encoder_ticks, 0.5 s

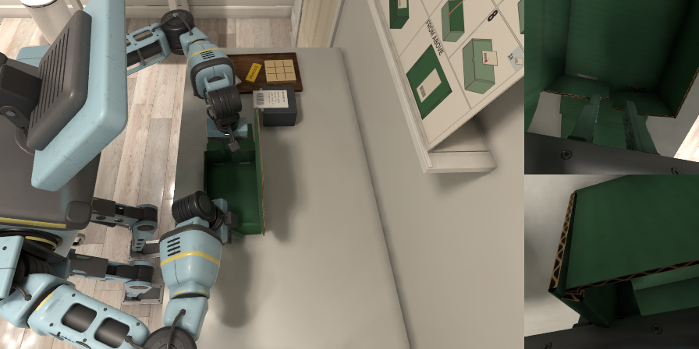R joints 124 33 -101 124 -124 82 -83, 493 -106 21, 48 0 -88, 3 100 1, 13. L joints 125 36 -88 109 -87 92 -19, 482 139 76, 0 0 -100, -100 3 0, 29. Torso joints 323. Base. Camera 507 -408 898, 7 48 -87, 100 -9 3
3458,2425,894,3457,641,2984,1109,13,3471,2457,1045,3283,1058,3099,1833,29,323,0,0,2048

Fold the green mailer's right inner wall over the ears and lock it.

3481,2411,888,3444,669,2990,1104,21,3461,2459,1037,3284,1049,3091,1833,32,319,0,0,2048
